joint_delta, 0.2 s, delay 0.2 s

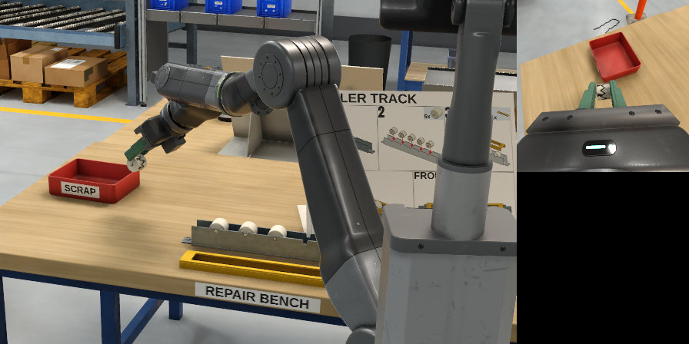R joints -36 43 53 26 39 144, 677 454 980, 40 64 -65, 85 -53 0, 26. Torso joints 318. Base. Camera -957 193 1520, 94 1 -33, 2 -100 3

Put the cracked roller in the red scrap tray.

R478631292406553631474 B500500500
